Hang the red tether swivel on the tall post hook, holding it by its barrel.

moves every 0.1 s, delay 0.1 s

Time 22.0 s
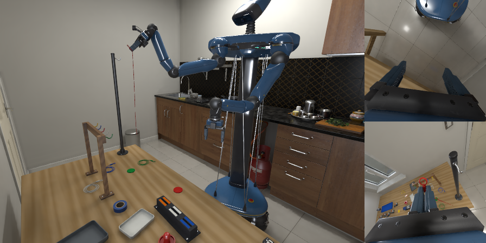C517 R418474567449560439447534578007e484509612 L550612521500600500591500458094e619560561

hold
hold
hold
hold
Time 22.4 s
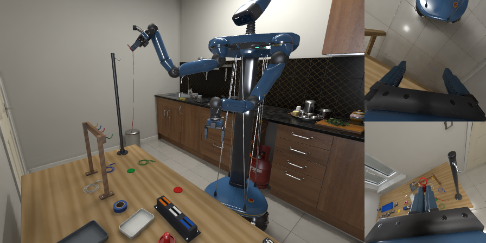C517 R418473567449560439447534578007e484509612 L550612521500600500591500458094e619560561

hold
hold
hold
hold
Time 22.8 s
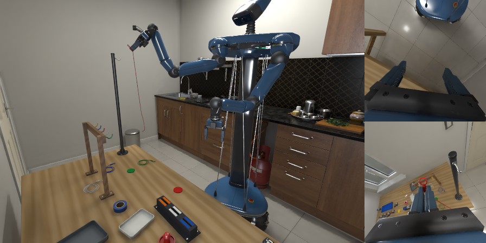C517 R418473567449560439447534578007e484509612 L550612521500600500591500458094e619560561

hold
hold
hold
hold
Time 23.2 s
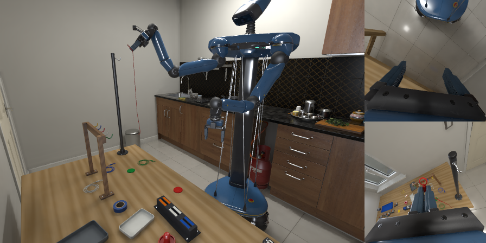C517 R418474567449560439447534578007e484509612 L550612521500600500591500458094e619560561

hold
hold
hold
hold
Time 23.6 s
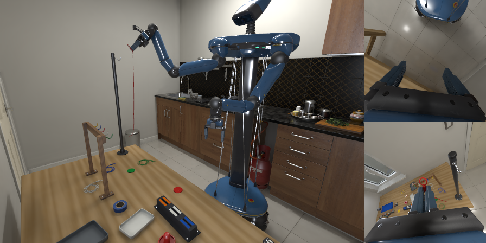C517 R418473567449560439447534578007e484509612 L550612521500600500591500458094e619560561

hold
hold
hold
hold
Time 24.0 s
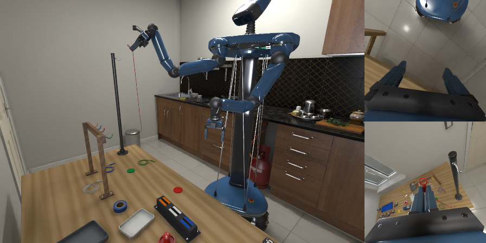C517 R418474567449560439447534578007e484509612 L550612521500600500591500458094e619560561

hold
hold
hold
hold
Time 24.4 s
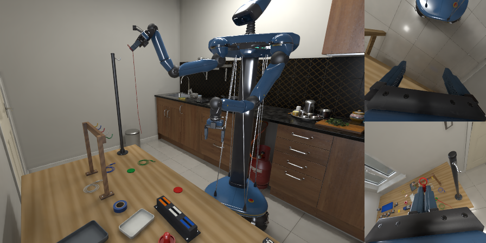C517 R418473567449560439447534578007e484509612 L550612521500600500591500458094e619560561

hold
hold
hold
hold
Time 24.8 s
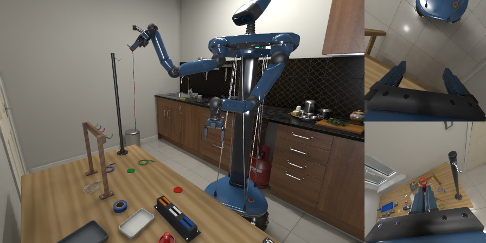C517 R418474567449560439447534578007e484509612 L550612521500600500591500458094e619560561

hold
hold
hold
hold
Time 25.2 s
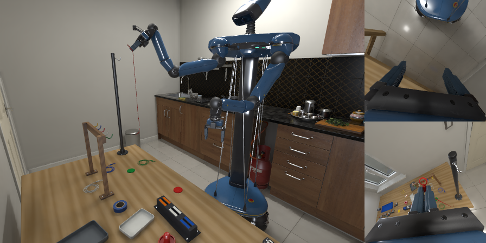C517 R418474567449560439447534578007e484509612 L550612521500600500591500458094e619560561

hold
hold
hold
hold
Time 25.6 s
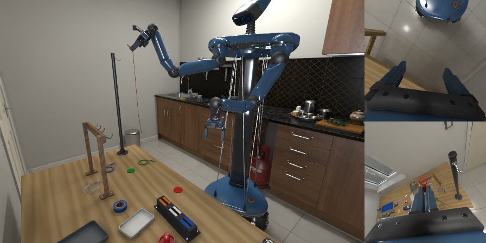C517 R418474567449560439447534578007e484509612 L550612521500600500591500458094e619560561

hold
hold
hold
hold
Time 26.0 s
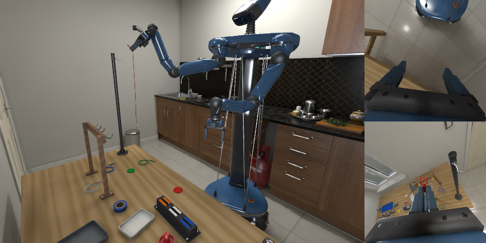C517 R418474567449560439447534578007e484509612 L550612521500600500591500458094e619560561

hold
hold
hold
hold
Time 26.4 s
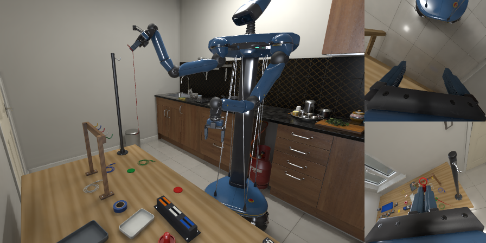C517 R418474567449560439447534578007e484509612 L550612521500600500591500458094e619560561

hold
hold
hold
hold
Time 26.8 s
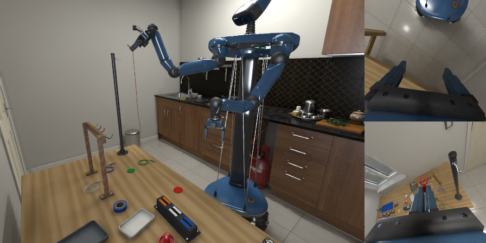C517 R418474567449560439447534578007e484509612 L550612521500600500591500458094e619560561

hold
hold
hold
hold
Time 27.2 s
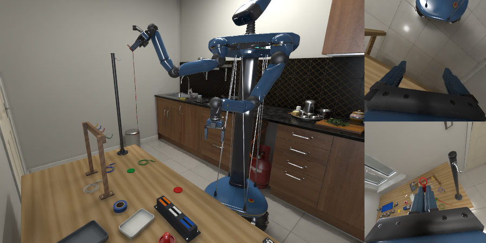C517 R418474567449560439447534578007e484509612 L550612521500600500591500458094e619560561

hold
hold
hold
hold
